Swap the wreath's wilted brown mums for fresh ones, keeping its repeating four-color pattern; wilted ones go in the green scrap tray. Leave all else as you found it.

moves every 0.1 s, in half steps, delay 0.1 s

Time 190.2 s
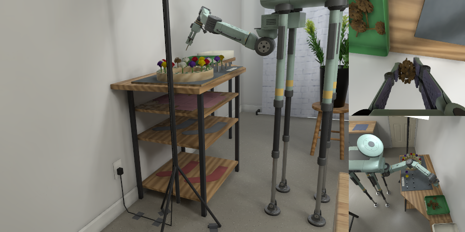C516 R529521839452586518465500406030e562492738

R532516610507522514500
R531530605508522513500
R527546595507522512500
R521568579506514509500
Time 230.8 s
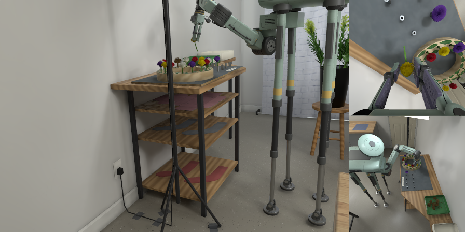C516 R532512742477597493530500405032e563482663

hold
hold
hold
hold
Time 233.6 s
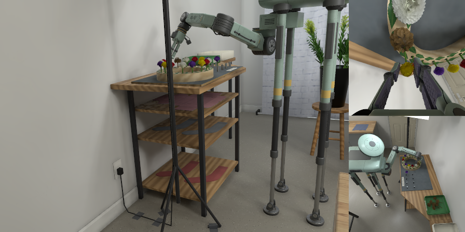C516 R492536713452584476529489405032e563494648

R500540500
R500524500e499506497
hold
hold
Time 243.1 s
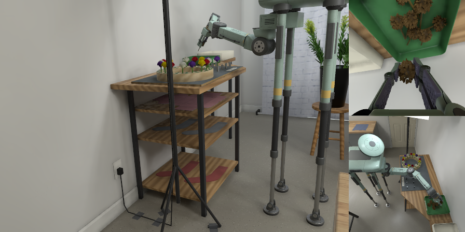C516 R555530880460579546424500435030e575502764

R504590522502500501500e498544511
R499578509e491538503
R499558502e490528501
R498530499e492514497
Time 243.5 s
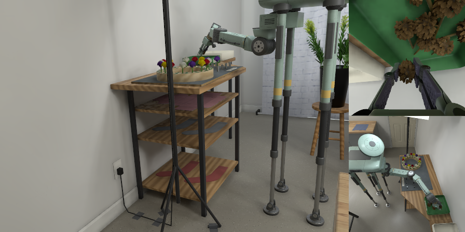C516 R557548886460579547424500435030e576511768

hold
R498500499
hold
R500502500500500500526
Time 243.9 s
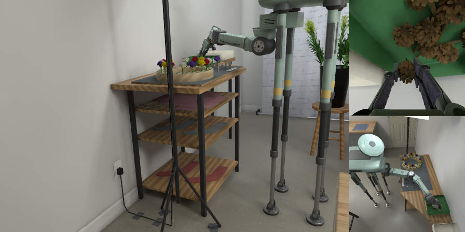C516 R557552886460579547424500435030e575513767

hold
R500500500
hold
hold
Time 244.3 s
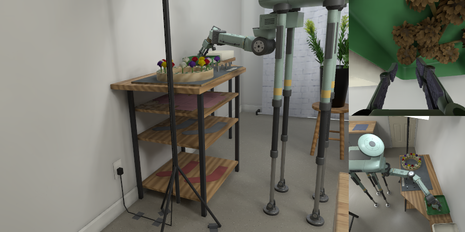C516 R557552886460579547424500435048e575513767

hold
R501496498
R503478495
R507454490
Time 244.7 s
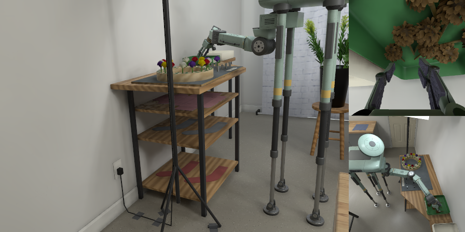C516 R557552886460579547424500435056e575513767

R512424482497498498500
R517406471493494496500
R518408447493492493500e497442479
R515430423493492493500
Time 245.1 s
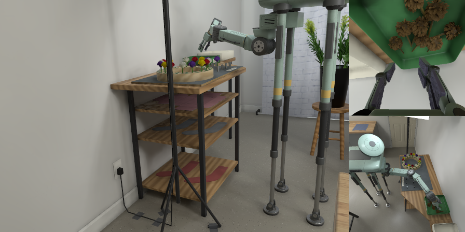C516 R560536881461581544426500433056e576506766

R508454402491490492500
R507478389491490492500
R505498385489490491500e441480419
R503504381489490491500e445484417
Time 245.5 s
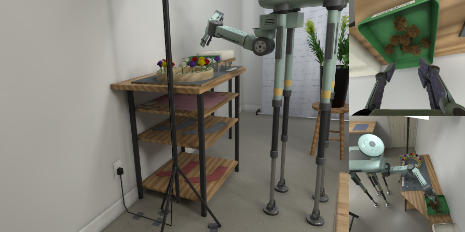C516 R562528861462584538430500429056e567498755

R503506381489490491500e450488416
R504508380491492492500e453494416
R504506382492492490500e459496417
R505506385491490489500e465498419
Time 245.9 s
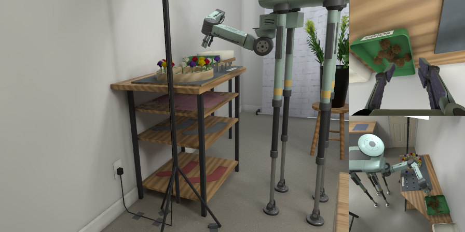C516 R562528838465588531434500425056e556496737

R503508381491490489500e469500417
R503508381491490489500e473502415
R504506382491490489500e476506414
R505506385491490489500e482504416
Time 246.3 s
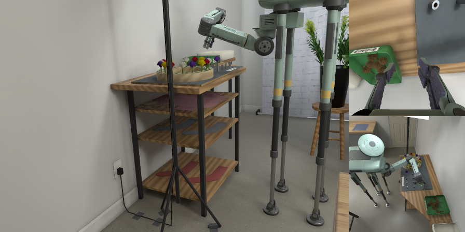C516 R563529814469592524439501420056e550495720

R504506382492490490500
R503506384492490490500
R504506382491490489500
R504506382491492489500e504498397
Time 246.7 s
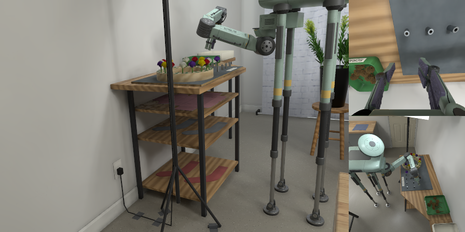C516 R564530790473595518445500417056e546497702

R504504382493492488500e518484387
R506504384493490488500e520496388
R505506381493490488500e523510390
R504506382493490488500e536502385
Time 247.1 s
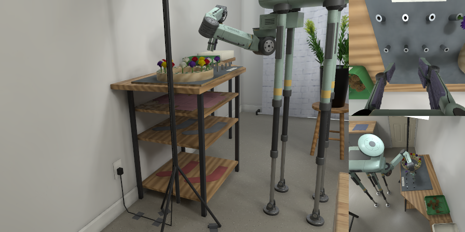C516 R565531767479597513450501413056e548497680

R504504382493490488500e547498383
R506504384493490488500e563490381
R505504385493490488500e566502388
R504504390493492488500e570506395
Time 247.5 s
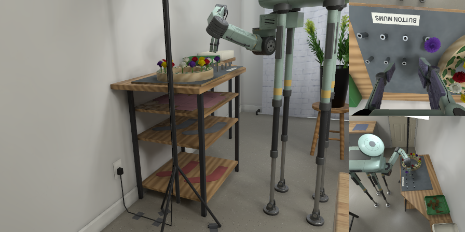C516 R565532743485599508456500410056e557497656

R504504411494494491500e566502416
R501504441497496493500e551498445
R501502469e528500473
R499500490498498499500e506502492
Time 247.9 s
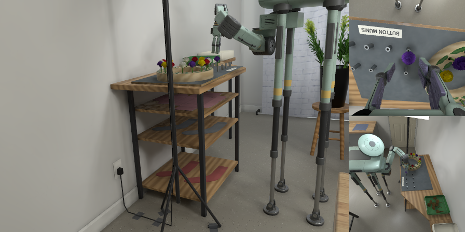C516 R566532727490599505459501409056e570498639

hold
hold
R500518500
R500538500
